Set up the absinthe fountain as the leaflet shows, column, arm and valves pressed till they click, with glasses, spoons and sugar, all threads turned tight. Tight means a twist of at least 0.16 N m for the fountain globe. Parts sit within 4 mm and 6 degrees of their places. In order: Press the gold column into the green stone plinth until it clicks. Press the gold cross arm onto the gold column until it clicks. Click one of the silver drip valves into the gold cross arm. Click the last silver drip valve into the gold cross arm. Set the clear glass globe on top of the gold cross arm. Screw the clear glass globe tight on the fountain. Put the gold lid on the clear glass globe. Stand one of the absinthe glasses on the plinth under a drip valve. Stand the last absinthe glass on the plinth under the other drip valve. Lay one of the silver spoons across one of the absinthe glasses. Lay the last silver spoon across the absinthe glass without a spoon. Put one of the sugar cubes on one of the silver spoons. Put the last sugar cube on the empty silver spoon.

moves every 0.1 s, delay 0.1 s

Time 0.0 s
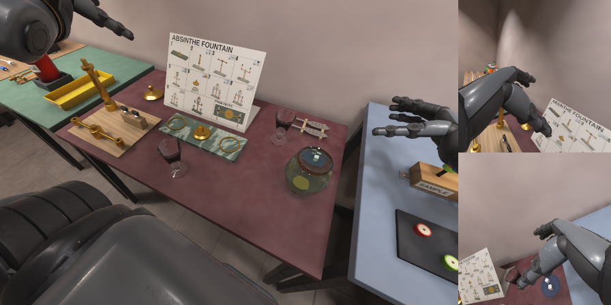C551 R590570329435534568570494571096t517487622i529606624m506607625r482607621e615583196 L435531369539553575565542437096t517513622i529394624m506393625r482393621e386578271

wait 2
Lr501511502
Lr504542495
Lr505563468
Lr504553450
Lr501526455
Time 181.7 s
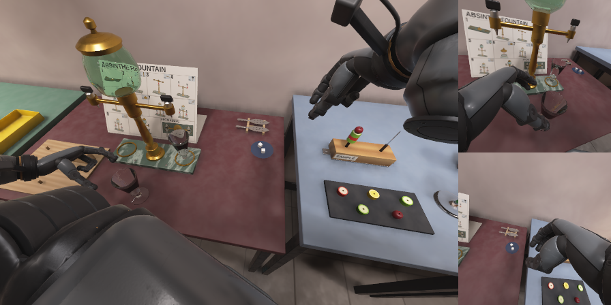C551 R542555321472595513546502589024t517526624i525567625m506567625r487541567e616537241 L406615324570571490486500401084t516503624i528403625m506403625r487460567e407596227

L520514496
L523516496
L522516496500500501500
L517512497
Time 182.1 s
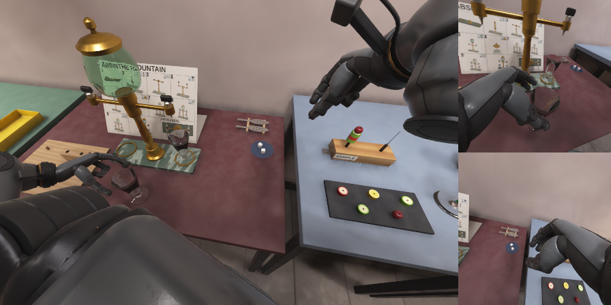C551 R542555321472595513546502589024t517526624i525567625m506567625r487541567e615537241 L414622322570571490486499401084t516503624i528403625m506403625r487460567e412598224

L512508498
L506504499
hold
L500500500
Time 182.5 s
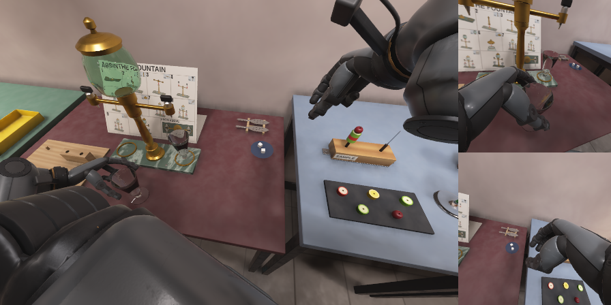C551 R542555321472595513546502589024t517526624i525567625m506567625r487541567e615537241 L418625321569572490486499401084t516503624i528403625m506403625r487460567e415599222

Lt500496500i500505500m500504500
hold
Lt500496500i500505500m500504500
Lt500496500i500505500m500505500
Lt500496500i500505500
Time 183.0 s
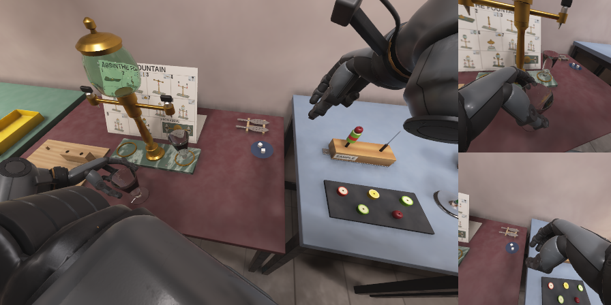C551 R542555321472595513546502589024t517526624i525567625m506567625r487541567e615537241 L418625321569572490486499401075t517499624i528408625m506407625r487460567e415599222

Lt500496500i500505500m500505500
Lt500496500i500505500m500505500
Lt500496500i500505500m500505500
Lt500496500i500501500m500505500
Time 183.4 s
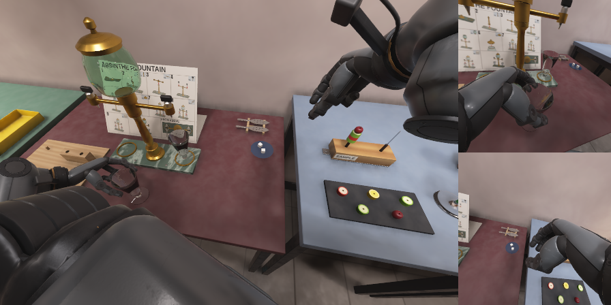C551 R542555321472595513546502589024t517526624i525567625m506567625r487541567e615537241 L418625321569572490486499401065t517495624i527414625m506413625r487460567e415599222

Lt500496500i500499500m500505500
Lt500496500m500505500
Lt500496500m500505500
Lt500500499i500501500m500501500
Lt500494500i500504500m500503499r500500499
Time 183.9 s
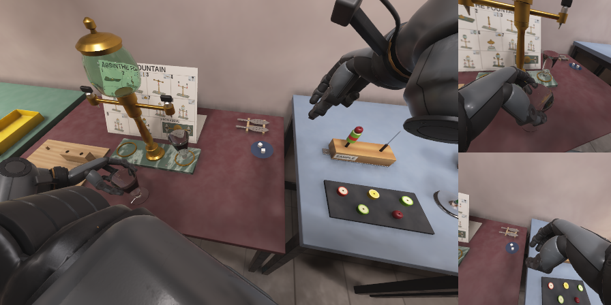C551 R542555321472595513546502589024t517526624i525567625m506567625r487541567e615537241 L418625321569572490486499401058t517491624i527414625m506419625r487460567e415599222

Lt501488499i499507500m500506498r500500497
Lt501484499i499508500m500508498
Lr500500497
Lt501483499i499508500m500509499r500500497
Lr500500497
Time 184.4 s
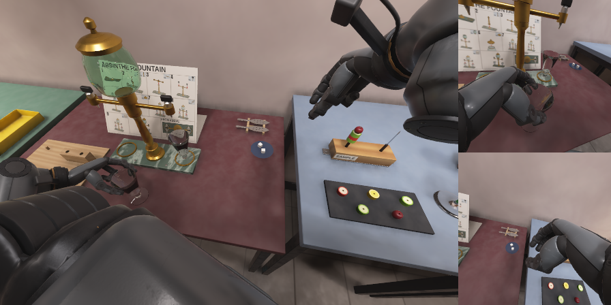C551 R542555321472595513546502589024t517526624i525567625m506567625r487541567e615537241 L418625321569572490486499401055t516489623i527416625m506419624r487460563e415599222

Lr500500497
Lm500509498r500500497
L500497500
L500491500t502483498r500499497
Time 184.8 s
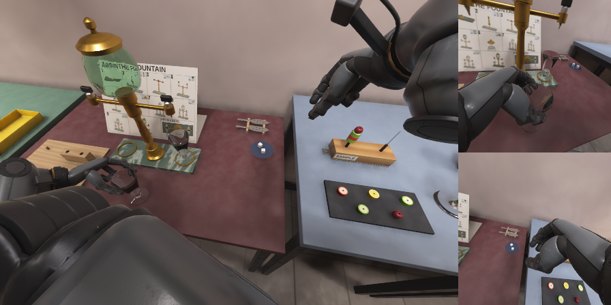C551 R542555321472595513546502589024t517526624i525567625m506567625r487541567e615537241 L418625321569572490486499401055t516489624i527416625m506419625r487460559e415599222

L498487503500497500500
L495486508499492500500
L490486515499487500500r500499499
L487486521499483500500
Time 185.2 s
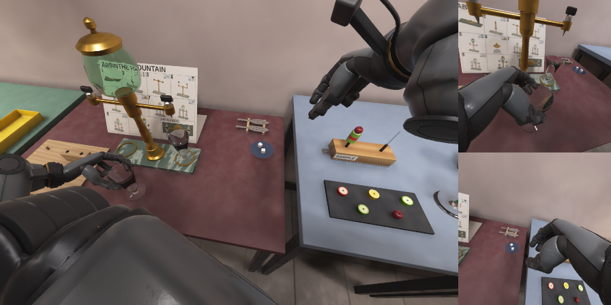C551 R542555321472595513546502589024t517526624i525567625m506567625r487541567e615537241 L417620324570572494494498400055t516489624i527416625m506420625r487459557e415598221

L484487526500481500500
L482489530500481501500
L480490534500481501500
L478491538500480500500
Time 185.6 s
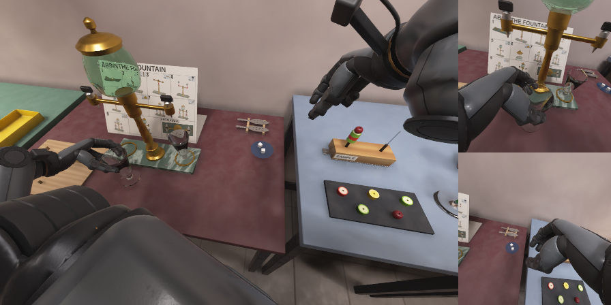C551 R542555321472595513546502589024t517526624i525567625m506567625r487541567e615537241 L410615336568572513521498402055t516489624i527416625m506420625r487458557e413599224

L479493539500480500500
L481496536501481501500
L483498532501481501500
L486501528501480501500
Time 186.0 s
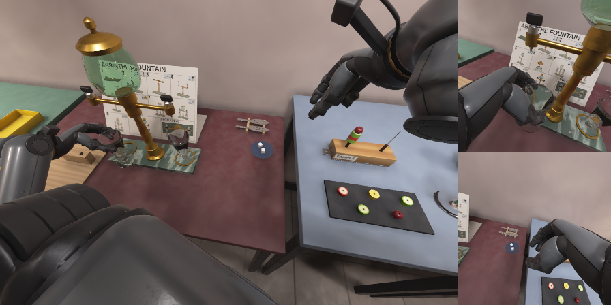C551 R542555321472595513546502589024t517526624i525567625m506567625r487541567e616537241 L401612353562572532547498412055t516489624i527416625m506420625r487458557e410602232

L488503527501480501500
L488506526501480500500
L490508524500482500500
L493509520500486501500
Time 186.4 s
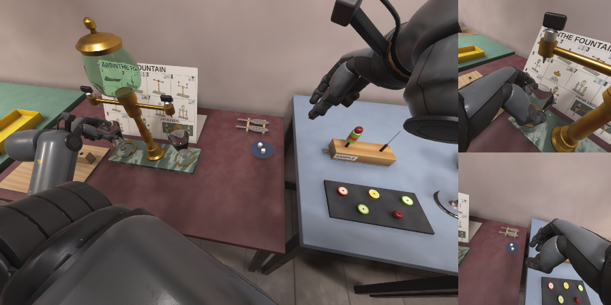C551 R542555321472595513546502589024t517526624i525567625m506567625r487541567e615537241 L395614365550572548570499429055t516489624i527416625m506420625r487458557e413608241

L495507513500491501500
L498503506
L499501501500498500500
hold
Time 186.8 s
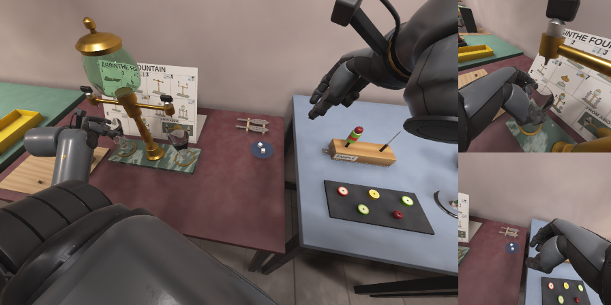C551 R542555321472595513546502589024t517526624i525567625m506567625r487541567e615537241 L393617370544572553578499437055t517489624i527416625m506420625r487458557e416613247

hold
hold
L500502501501500501500
L500505501
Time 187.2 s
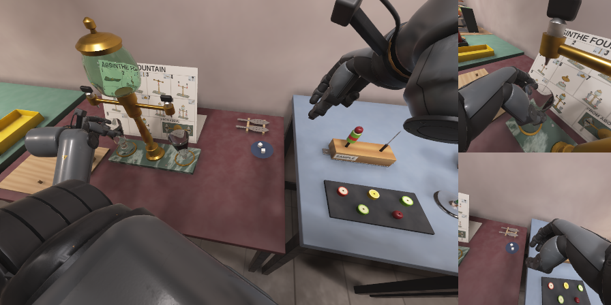C551 R542555321472595513546502589024t517526624i525567625m506567625r487541567e615537241 L393617370544572554578500438055t517489624i527416625m506420625r487458557e417613247

L500505501
L500504500
L500504500
L500504499
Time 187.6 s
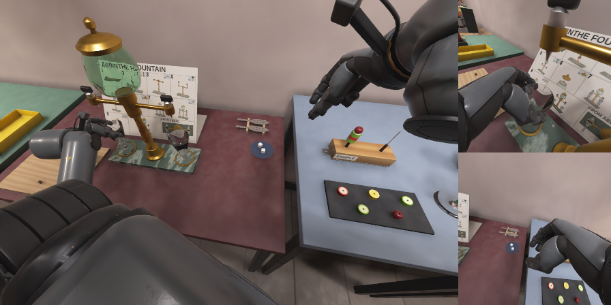C551 R542555321472595513546502589024t517526624i525567625m506567625r487541567e615537241 L393619370543572554578500438055t516489624i527416625m506420625r487458557e418614247

L500502499
L500501499
L500500500
hold
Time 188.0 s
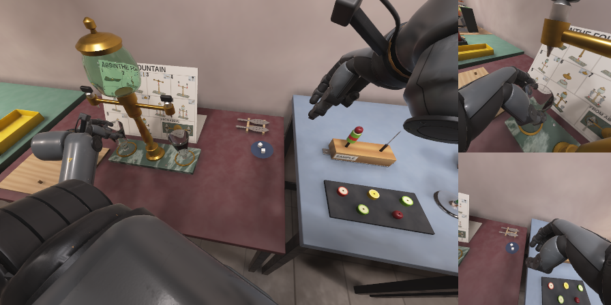C551 R542555321472595513546502589024t517526624i525567625m506567625r487541567e615537241 L393621370543572554578500438055t516489624i527416625m506420625r487458557e418614247

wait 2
Lt501492500i500504500m500505500
Lt501500500i500501500m500501500
Lt500501500i500499500m500499500
Lt500501500i500498500m500498500
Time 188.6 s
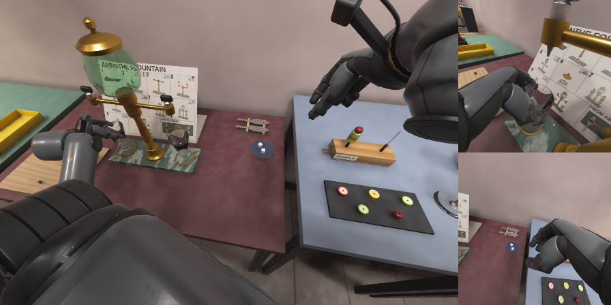C551 R542555321472595513546502589024t517526624i525567625m506567625r487541567e615537241 L393621370543572554578500438057t517491624i527416625m506419625r487458557e418614247

Lt500501500i500497500m500497500
Lt500502500i500497500m500497500
Lt500508500i501492500m500490500r500501504
Lt500509500i501492500m500489500r500501505
Li500495500r500501505
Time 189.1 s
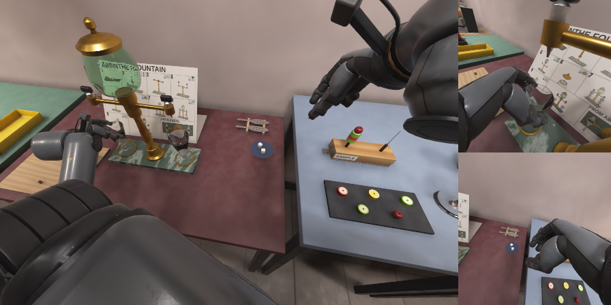C551 R542555321472595513546502589024t517526624i525567625m506567625r487541567e615537241 L393620370543572554578501438069t516496624i528409625m506412625r487459558e418614247

Lt500503500r500501506
L498498497r500501505
L495494493
L491489489r500500502
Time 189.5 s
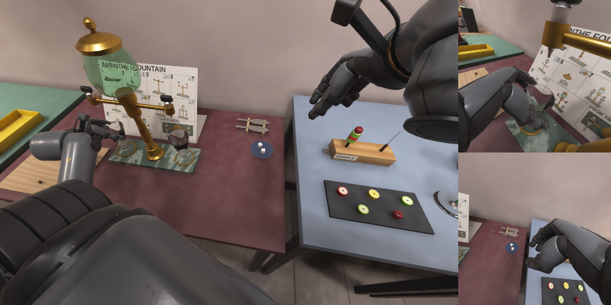C551 R542555321472595513546502589024t517526624i525567625m506567625r487541567e615537241 L392620369543572554578500438079t516501624i528406625m506406625r487460565e418614246

L487485484
L489482480
L494481478
L500483480
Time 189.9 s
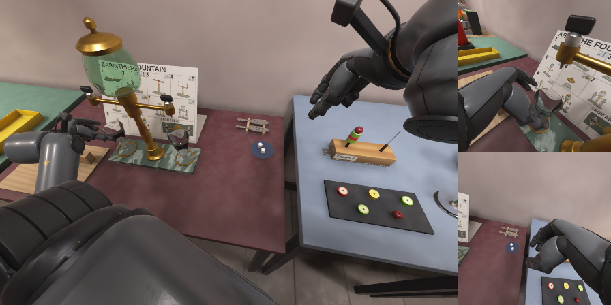C551 R542555321472595513546502589024t517526624i525567625m506567625r487541567e616537241 L388613362543572555578501438079t516501624i528406625m506406625r487460567e416611242

L503487483
L503492489
hold
hold
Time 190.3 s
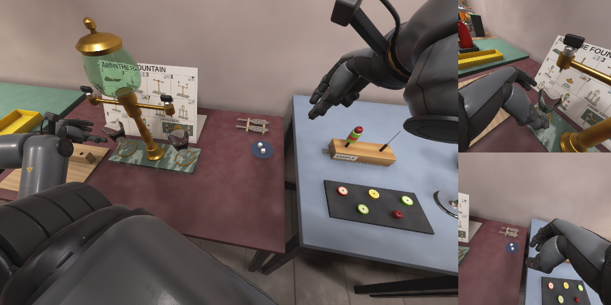C551 R542555321472595513546502589024t517526624i525567625m506567625r487541567e615537241 L388608356543572555578501438079t516501624i528406625m506406625r487460567e416608236

L500500500
hold
Li500499500m500501499
Lt500503500i500497500m500515496
Lt501507500i501493500m500536483
Lt501510499i501491499m500544465
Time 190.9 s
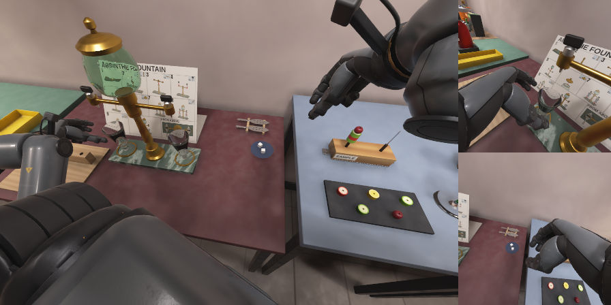C551 R542555321472595513546502589024t517526624i525567625m506567625r487541567e615537241 L388608356543572554578501438078t516502624i528405625m506409624r487460567e416608236

Lt501509498i501492499m500535460
Lm500516470
Lm500505486
Lm500502493
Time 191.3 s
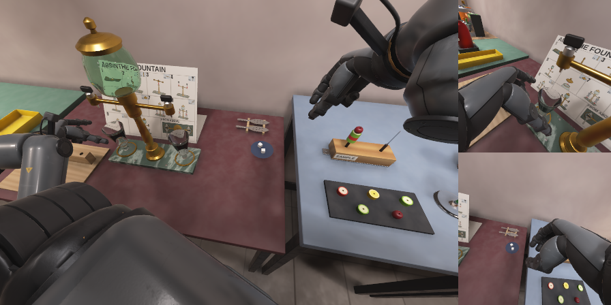C551 R542555321472595513546502589024t517526624i525567625m506567625r487541567e615537241 L388608356543572554578501438070t517512622i529395624m506455583r487460567e416608236

Lm500500495
R500498500 L500498500
R500492500e500494501 L500492500e500493500
R500484500e500485501 L500484500e501484500
